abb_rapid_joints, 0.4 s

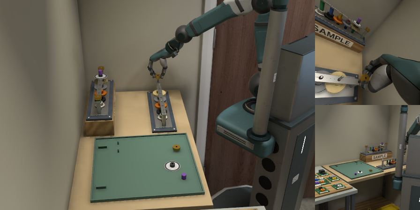R joints -24 0 125 18 0, 481 200 911, 0 0 -100, 92 40 0, 20, tips 15 30 125, 24 64 125, 6 65 125. Torso joints 470. Base. Camera -689 1231 1641, 65 -57 -49, -66 -75 0
MoveAbsJ [-23.5,0.4,124.8,17.5,-0.2], vmax, fine, tool0;
g_MoveTo 19.9;
Set_thumb [14.9,29.5,124.5];
Set_index [24.3,63.6,125.1];
Set_middle [6.4,65.3,125.3];
Set_torso [470.1];
Set_base [0.0,0.0,0.0];

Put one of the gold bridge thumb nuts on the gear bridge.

MoveAbsJ [-23.5,0.6,125.2,17.0,-0.2], vmax, fine, tool0;
g_MoveTo 5.1;
Set_thumb [15.0,37.9,122.5];
Set_index [23.2,60.6,124.1];
Set_middle [6.3,60.3,124.3];
